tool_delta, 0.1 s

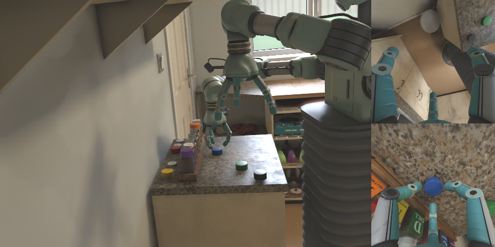R 80 519 1436, 0 100 1, 31 1 -95, 53, tips 0 -35 147, 30 17 146, -30 17 147. L 130 251 945, 0 100 0, -5 0 100, 142, tips 0 82 147, 71 -41 147, -71 -41 147. Base. Camera 568, -3 28 96, 100 10 0

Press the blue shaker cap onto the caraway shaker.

R500500501500500500499t500501500i499500500m501500500 L500500500 B500500500
